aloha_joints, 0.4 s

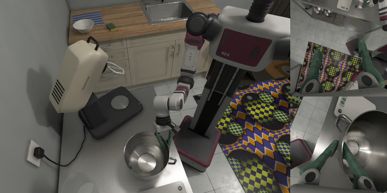R joints 24 -6 95 14 -87 -41, 536 -117 115, 44 38 -81, 76 -64 11, 2. L joints 55 120 106 -47 105 21, 250 294 588, 42 -14 -90, -23 -97 5, 100. Torso joints 931. Camera 846 -19 878, -52 -34 -78, -52 85 -2
[0.953, 2.090, 1.842, -0.820, 1.825, 0.367, 1.00, 0.417, -0.100, 1.660, 0.252, -1.525, -0.712, 0.02, 0.931]

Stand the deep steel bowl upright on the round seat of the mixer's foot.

[0.960, 2.084, 1.842, -0.824, 1.832, 0.372, 1.00, 0.425, -0.104, 1.678, 0.247, -1.548, -0.709, 0.00, 0.931]
